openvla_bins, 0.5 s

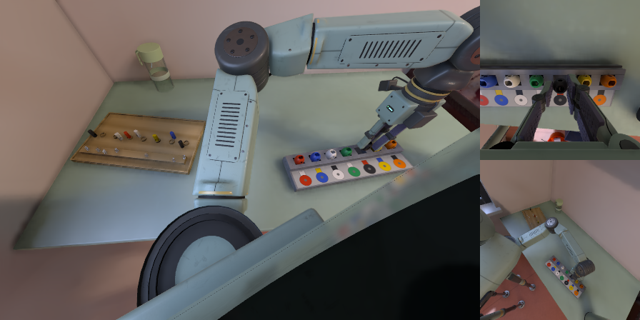R 364 -51 449, 0 54 84, 98 -15 10, 25. Base. Head -27 57. Camera 427, 0 -54 -84

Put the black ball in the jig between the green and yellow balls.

128 137 142 128 128 128 45 128 128 128 128 128
